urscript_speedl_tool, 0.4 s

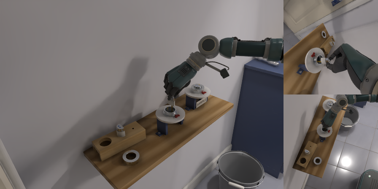R 85 431 722, -34 89 31, -72 -4 -69, 2, tips 16 33 124, 16 56 126, 6 45 65, -10 42 58, -22 41 53. Camera 573, -3 50 87, 100 7 0

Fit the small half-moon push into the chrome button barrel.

speedl(in_tool([0.010, -0.002, 0.020, 0.00, 0.00, -0.02]), a=5)
rq_move(255)
set_thumb([-0.003, 0.000, 0.000])
set_index([0.000, 0.000, 0.000])
set_middle([0.000, 0.000, 0.000])
set_ring([0.000, 0.000, 0.000])
set_little([0.000, 0.000, 0.000])
